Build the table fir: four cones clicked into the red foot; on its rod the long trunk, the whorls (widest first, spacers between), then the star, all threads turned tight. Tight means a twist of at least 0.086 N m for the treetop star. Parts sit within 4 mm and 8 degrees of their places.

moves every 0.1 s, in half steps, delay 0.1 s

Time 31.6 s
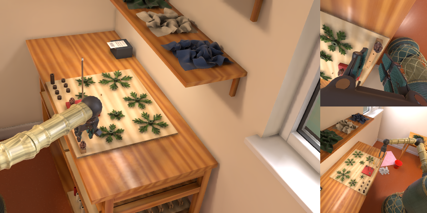C537 R454786563482593532414501449042e395723448

hold
hold
R498526499
R498550499
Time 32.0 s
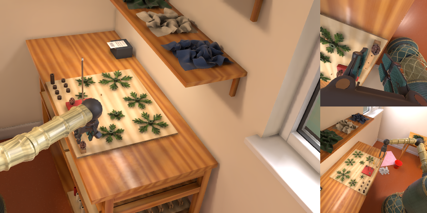C537 R454787562481593532414500449042e394723447

R498558499e505526497
R498548499498500499500
R497530500
R499508502
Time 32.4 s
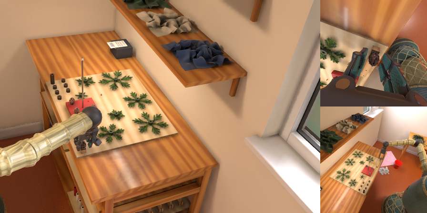C537 R454798562481593531414500448042e395727447

hold
hold
R500500500500500500460
R500500500500500500460
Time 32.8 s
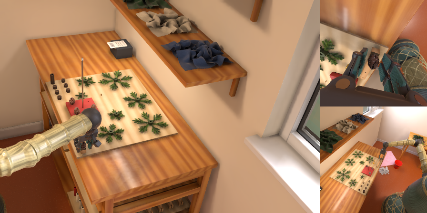C537 R454799562481593531414500448042e395727447

R499498502500500500461
hold
hold
hold
R500500500
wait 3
R500474503
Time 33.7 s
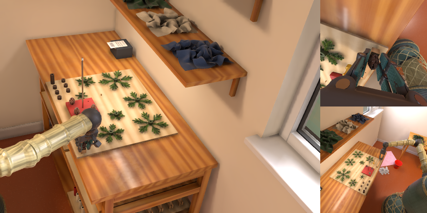C537 R454799562481593531414500448028e395727447

R502452504
R513454519500496500500
R528472541500490500500e528494541
R546486569500484500500
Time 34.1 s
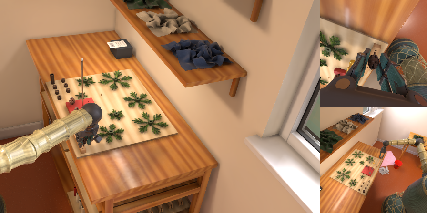C537 R455792563481593531415500448028e396724449

R557490593498480499500
R557490608498478499500
R550492616500478497500e560502622
R540496618500478497500e555508625
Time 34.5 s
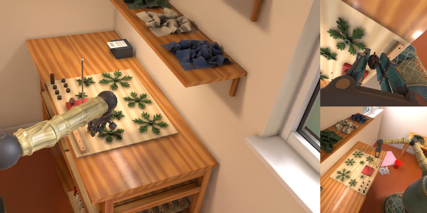C537 R466789582476593527423499436028e408723470

R532500621500478497500e546508629
R521500628500476497500e538508629
R508498627498476496500e531508628
R492498624498474496500e521506622
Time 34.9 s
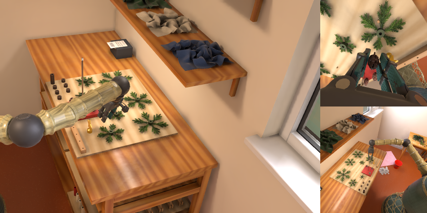C537 R473788608472593522436499423028e419725498

R477500621500472497500e513506615
R452502612500470497500e506502599
R429502602501468498500e502500579
R409502585501468498500e499500555
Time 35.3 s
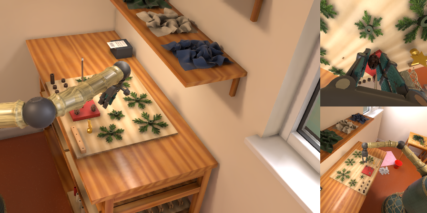C537 R468788634470594515453499412028e422726523

R404506567500472500500
R421516545502478501500
R444518528502486501500
R471514512502494501500
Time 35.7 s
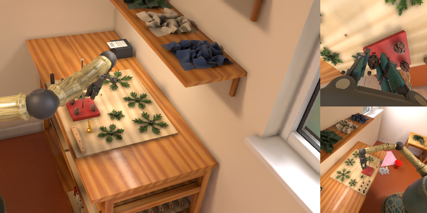C537 R449790649468594509473500404028e421725533

hold
hold
hold
R501504498498500499500
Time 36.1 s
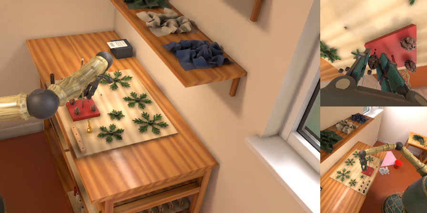C537 R445792650467594508476500403028e421726534

R503506500
R503504500
R500502500
hold
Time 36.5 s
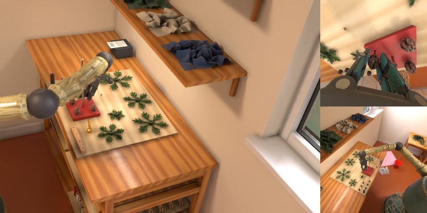C537 R446793650468594508476500403028e421726534

hold
R500500500
R500500500500498497500
R500502500
R500506500
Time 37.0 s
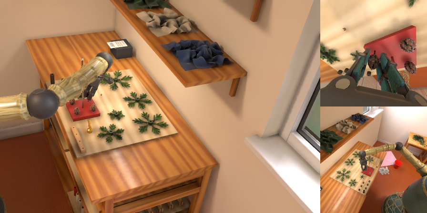C537 R446793650468595508476500403028e421725534

R500510500
R500512500
R499510502
R500510500
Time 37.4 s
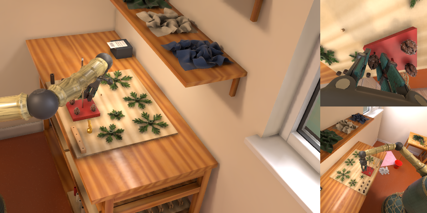C537 R446795650469595508477500403028e421726534

R500512500
R500512500
R500510500
R498510499e503510497
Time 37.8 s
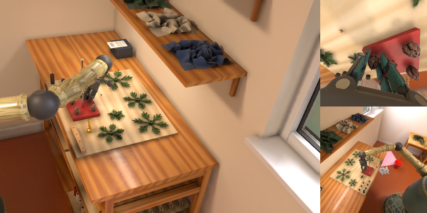C537 R446798650469595507477500403028e422727534

R498512499e503512497
R500512500
R500516500
R499522502
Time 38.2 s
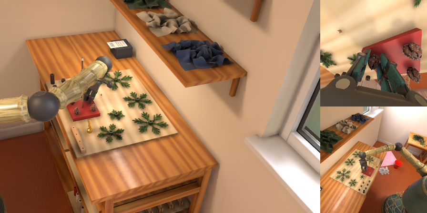C537 R446799650469595508476500403028e422729534

R499526502
R502502501500500500500
R500500500
hold
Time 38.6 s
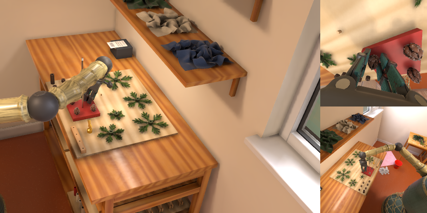C537 R446799650468595508476500403028e422729534

hold
hold
hold
R500502500500500500514
hold
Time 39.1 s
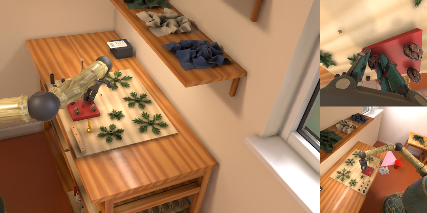C537 R446799650469595508476500403028e422728534

R499500502
hold
hold
hold
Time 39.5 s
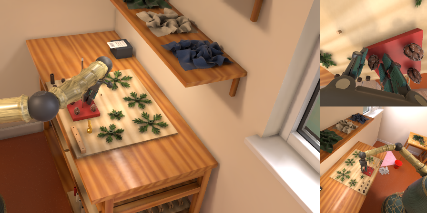C537 R446799650468595508476500403042e422728534

R510470498498500499496
R520436496498500496500
R519406503495498482500e482436505
R509400514491494465500e474416517
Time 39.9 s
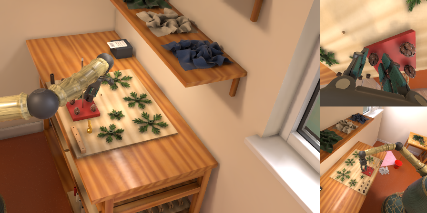C537 R448793650470595507476500403038e421724534

R496418523488490453500
R485450526490488448500
R474494530491484444500
R465528533492482442500e465436536
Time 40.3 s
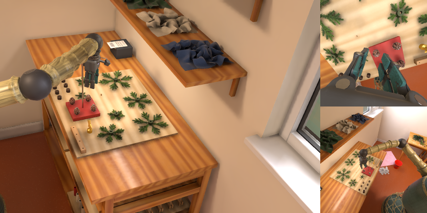C537 R448776654501600500482500402038e414705539

R461550535494480444500e469452547
R461558535496480444500e467456556
R460560534498480442500e463460566
R461558532501480445500e464468575
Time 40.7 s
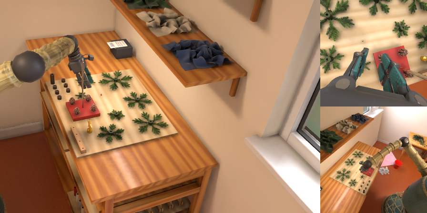C537 R441785661542591498496500400038e407693549

R469554526501484456500e473486567
R478548516502488470500
R489532506502494486500
hold
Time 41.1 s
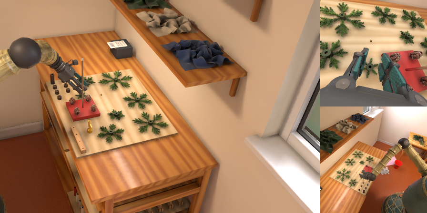C537 R434797666569572505508500400038e401690563

hold
R500500500500500500500
R503506500
R503510500
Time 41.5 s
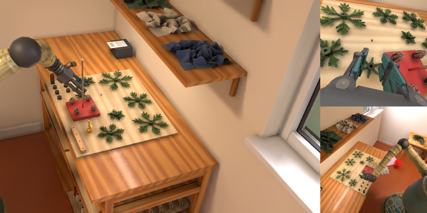C537 R434798667571571506509500400038e401690564

R503510500
R503510500
R501512498
R500512500
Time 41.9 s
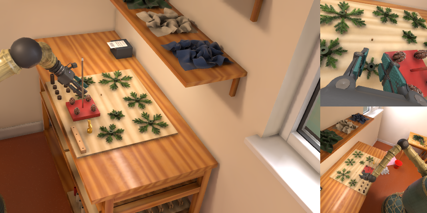C537 R434800667571571506509500400038e401691565

R499510502
R499506502
hold
hold
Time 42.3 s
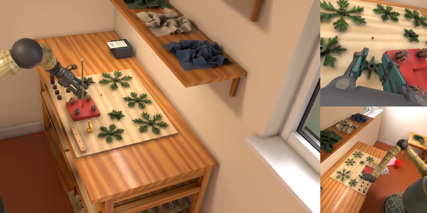C537 R434803667571571506509500400038e401692566

R498500499500500500462
hold
R500500500
hold
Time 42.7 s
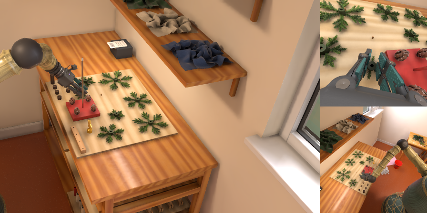C537 R434803666571571506509500400023e401692566

hold
hold
R500480500e498494493
R503462503e495484488
R512466511e495490496
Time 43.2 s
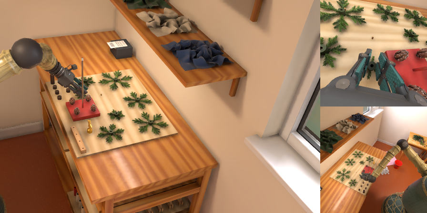C537 R434801667571571506509500400022e401691565

R526482522e501506508
R549496541e504522522
R566500555e506534535
R568504562e507542543
